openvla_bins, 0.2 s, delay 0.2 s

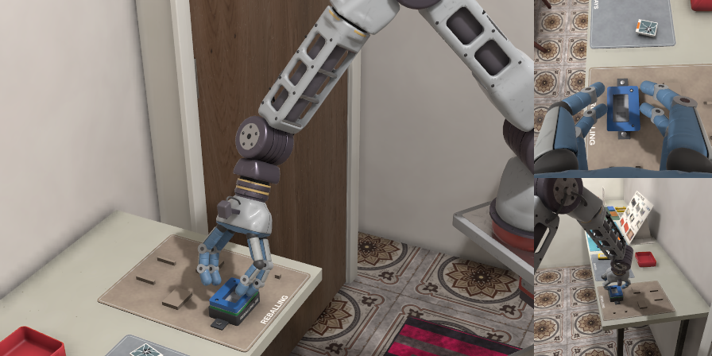R -65 180 1521, -24 97 -1, -87 -21 44, 49, tips 18 -33 147, 18 32 147, -18 34 147, -18 -33 147. Camera 970, -4 -87 -49

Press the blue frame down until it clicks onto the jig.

128 128 128 128 128 128 121 128 128 128 128 128 128 128 128 128 128 128 128
